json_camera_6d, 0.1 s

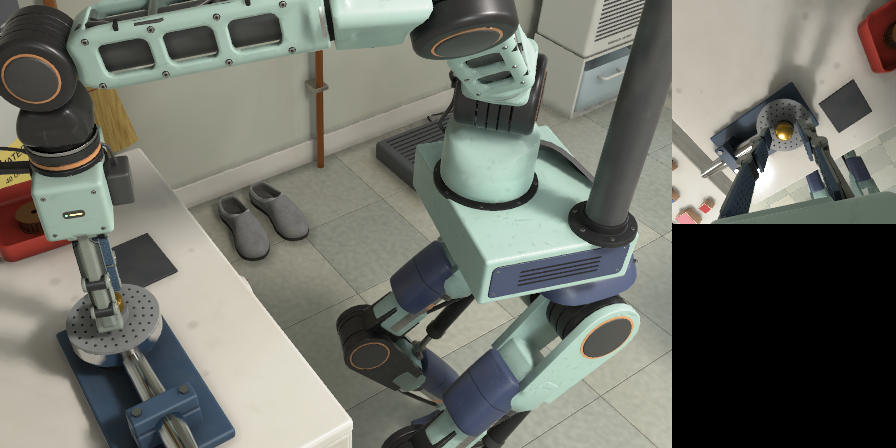R -244 75 797, -1 75 66, -24 -64 72, 46. Base. Camera 678, 0 -75 -66
{"arm": {"position": [-0.244, 0.075, 0.797], "rotation": [-0.970, 0.158, -0.187, -0.244, -0.644, 0.725], "gripper": 0.046}, "base": [0.000, 0.000, 0.000]}

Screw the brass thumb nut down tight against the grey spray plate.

{"arm": {"position": [-0.243, 0.072, 0.794], "rotation": [-0.970, 0.157, -0.187, -0.244, -0.644, 0.725], "gripper": 0.046}, "base": [0.000, 0.000, 0.000]}
